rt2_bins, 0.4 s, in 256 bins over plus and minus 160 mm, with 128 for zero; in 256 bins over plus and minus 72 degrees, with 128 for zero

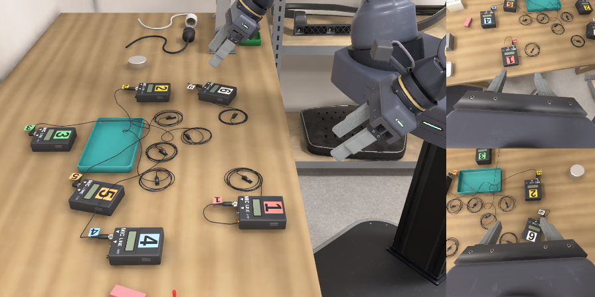R 341 -407 141, 49 -35 -80, -58 -81 0, 84. L 408 26 156, 42 -52 -74, -78 -63 0, 60. Camera 943 403 586, -50 -64 -58, -79 61 0

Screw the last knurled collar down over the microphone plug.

1 128 128 128 128 128 128 61 128 128 128 128 128 128 116
